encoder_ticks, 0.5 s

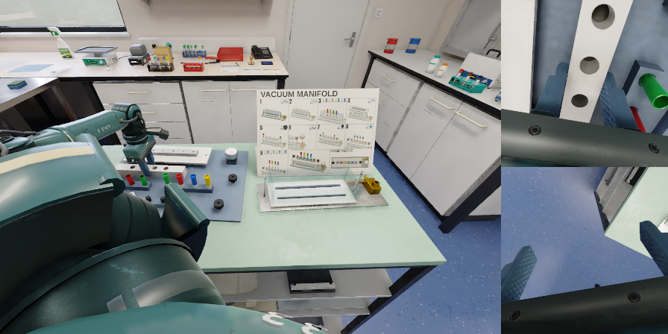R joints 151 25 -120 87 -38 97 -130, 397 -126 442, 0 0 -100, 0 100 0, 110. L joints 120 111 -124 71 -98 81 -82, 201 714 37, 0 0 -100, -72 -70 0, 34. Torso joints 477. Base. Head 47 40. Camera 87 63 514, 52 56 -64, 74 -68 0
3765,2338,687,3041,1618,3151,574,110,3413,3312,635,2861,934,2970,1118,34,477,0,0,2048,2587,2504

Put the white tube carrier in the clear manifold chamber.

3764,2338,686,3041,1618,3151,573,110,3415,3329,770,3002,891,3123,1225,0,477,0,0,2048,2585,2504
